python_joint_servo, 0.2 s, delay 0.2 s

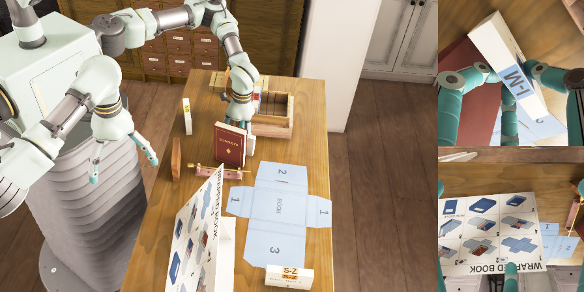R joints 104 22 -73 114 -116 131 139, 378 -59 348, 0 0 -100, 0 100 0, 142, tips 0 -82 147, 71 41 147, -71 41 147. L joints 75 77 -94 111 -116 78 117, 395 400 64, 5 -16 -99, -27 95 -17, 19, tips 0 23 147, 12 -9 144, -11 -9 144. Torso joints 370. Base. Camera 985 -456 1098, -43 55 -72, 79 61 0
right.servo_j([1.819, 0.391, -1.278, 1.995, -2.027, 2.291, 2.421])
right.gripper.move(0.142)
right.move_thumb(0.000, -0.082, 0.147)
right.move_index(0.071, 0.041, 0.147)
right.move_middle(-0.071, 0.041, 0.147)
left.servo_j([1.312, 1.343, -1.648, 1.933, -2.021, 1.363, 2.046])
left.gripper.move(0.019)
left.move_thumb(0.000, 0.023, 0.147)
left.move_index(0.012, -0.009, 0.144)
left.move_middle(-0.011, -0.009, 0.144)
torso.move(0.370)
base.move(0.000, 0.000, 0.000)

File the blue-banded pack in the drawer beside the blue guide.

right.servo_j([1.819, 0.391, -1.278, 1.994, -2.027, 2.290, 2.420])
left.servo_j([1.353, 1.310, -1.631, 1.852, -2.010, 1.432, 1.982])
left.gripper.move(0.004)
left.move_thumb(0.000, 0.014, 0.144)
left.move_index(0.010, -0.006, 0.143)
left.move_middle(-0.009, -0.005, 0.142)
